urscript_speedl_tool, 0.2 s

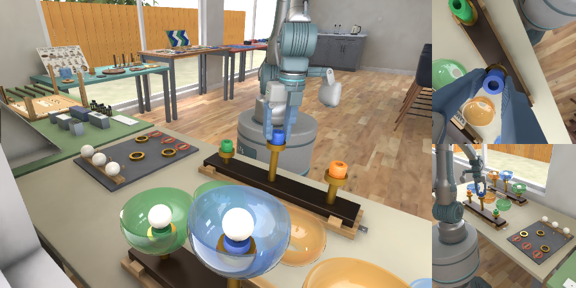R 193 292 654, 0 100 1, 99 0 12, 36. Base. Camera 484, 0 44 90, 100 -1 0

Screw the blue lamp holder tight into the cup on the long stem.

speedl(in_tool([-0.037, -0.003, 0.001, -0.02, 0.00, 2.01]), a=5)
rq_move(178)
set_base([0.000, 0.000, 0.00])
